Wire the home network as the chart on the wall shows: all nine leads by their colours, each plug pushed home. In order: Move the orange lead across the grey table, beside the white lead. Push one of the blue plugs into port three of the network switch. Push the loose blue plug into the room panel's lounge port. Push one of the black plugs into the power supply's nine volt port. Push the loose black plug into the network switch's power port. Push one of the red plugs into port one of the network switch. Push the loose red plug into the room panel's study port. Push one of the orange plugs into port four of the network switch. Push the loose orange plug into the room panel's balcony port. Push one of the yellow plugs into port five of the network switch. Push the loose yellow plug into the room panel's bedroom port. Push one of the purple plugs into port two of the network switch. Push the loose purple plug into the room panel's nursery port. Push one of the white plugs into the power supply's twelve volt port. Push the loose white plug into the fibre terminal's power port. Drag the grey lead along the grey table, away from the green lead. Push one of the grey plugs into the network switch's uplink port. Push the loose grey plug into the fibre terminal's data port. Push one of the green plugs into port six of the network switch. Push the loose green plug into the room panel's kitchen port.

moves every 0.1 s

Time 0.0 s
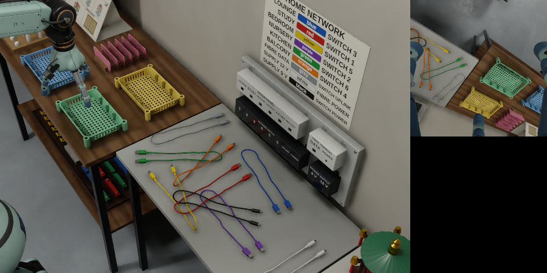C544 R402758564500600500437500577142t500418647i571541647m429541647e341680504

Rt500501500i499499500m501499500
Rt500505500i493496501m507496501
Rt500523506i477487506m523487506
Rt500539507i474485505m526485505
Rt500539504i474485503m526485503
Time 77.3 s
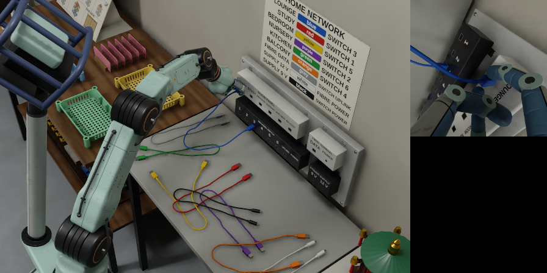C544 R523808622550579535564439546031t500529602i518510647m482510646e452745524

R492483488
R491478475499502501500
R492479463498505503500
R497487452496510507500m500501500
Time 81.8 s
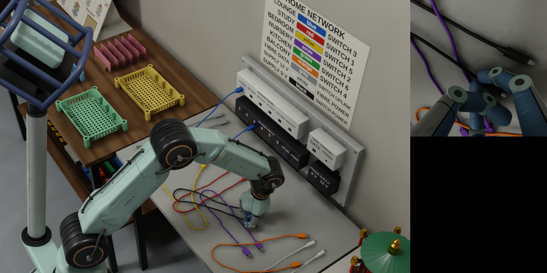C544 R532861527479597508592523467014t500529602i509502645m493501641e478750500

Ri491499496
hold
hold
Ri484493488m519493485
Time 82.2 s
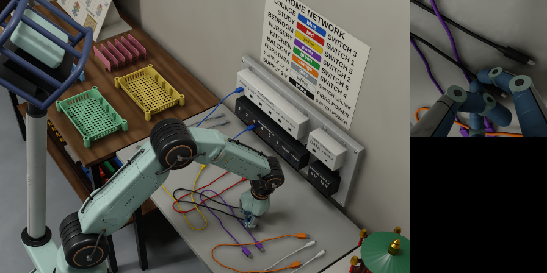C544 R532861527479597508592522467014t500529602i508503645m493501641e478750500

Rm520492484
hold
Ri485498491m519497486
Ri485500492m518499487
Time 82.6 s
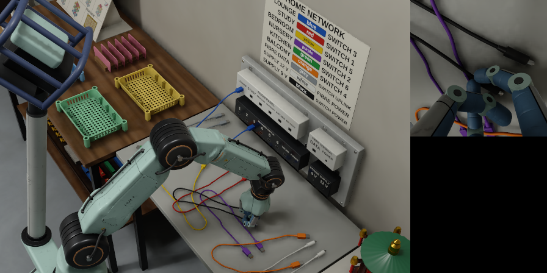C544 R532861527479597508592522467014t500528602i508498642m494496639e478750500

hold
hold
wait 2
R501489500
R503476500
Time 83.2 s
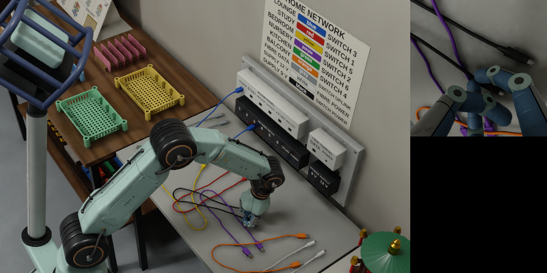C544 R532859527479597508592523467014t500529602i509498642m494497639e478749499

R503464499500498498500
R503457499499496497500
R502451500498492495500
R501449501498488493500
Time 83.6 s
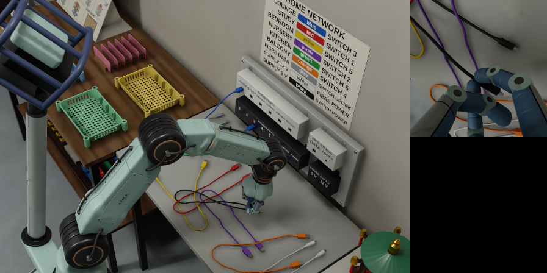C544 R533841526483598505595517473014t500528602i509498642m494497639e470742497

R498447501498484490500
R496448502498482488500
R494448503499480487500
R493448503500478486500
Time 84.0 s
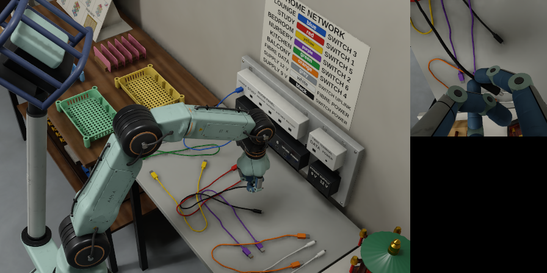C544 R532818527500600501600500498014t500529602i509498642m494497639e455733494

R491448503501478485500
R490448504502478485500
R489450505504479486500
R489449506505479486500
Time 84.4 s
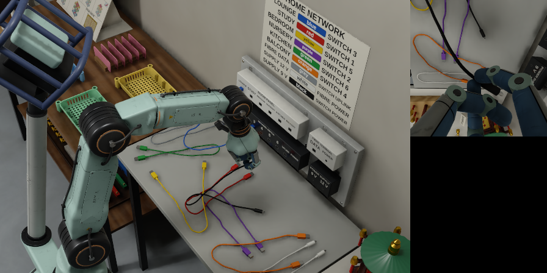C544 R528796529522597508592477530014t500529602i509498642m494497639e438725486

R489450507505481488500
R489450508506483489500
R489450509506486490500
R489450510505489492500
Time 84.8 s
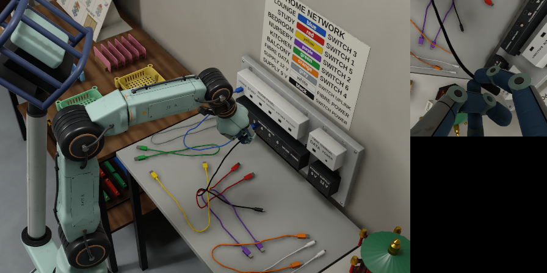C544 R523773532535591523576458550014t500529602i509498642m494497639e425723480

R490451512505493494500
R491451513505497494500
R491452513505499494500
R490450514505500494500
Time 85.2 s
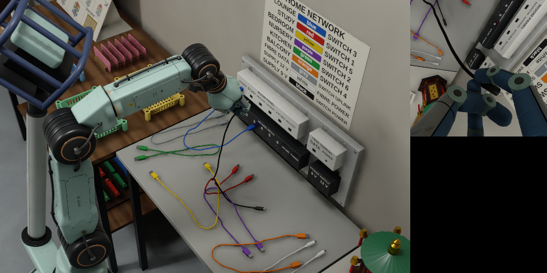C544 R519752538542585532568448551014t500529602i509498642m494497639e421722477

R491451515505500494500
R492451516505500494500
R492451516506500493500
R493453516506500492500
